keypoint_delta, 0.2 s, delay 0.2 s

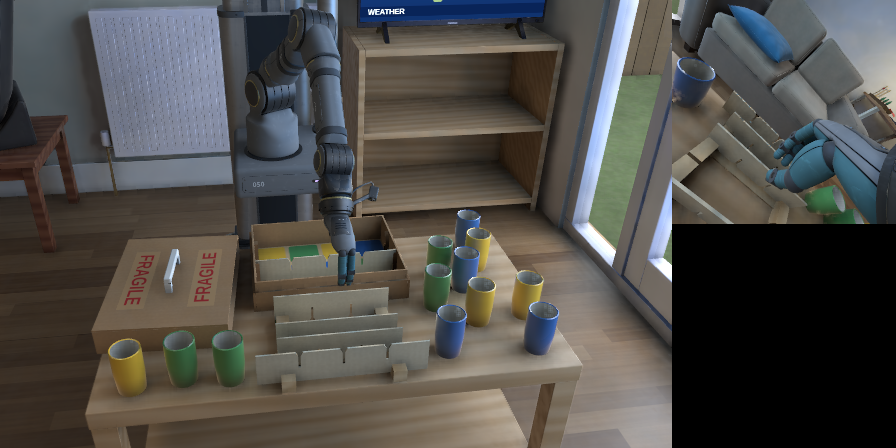R 17 661 964, -1 100 -4, 9 -4 -100, 15, tips 13 25 105, 18 53 105, 3 53 105. Base. Camera 1256, 0 49 87, 100 0 0

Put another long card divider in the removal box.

R510526402501500493504498493t500500500i500501500m500500500 B500500500
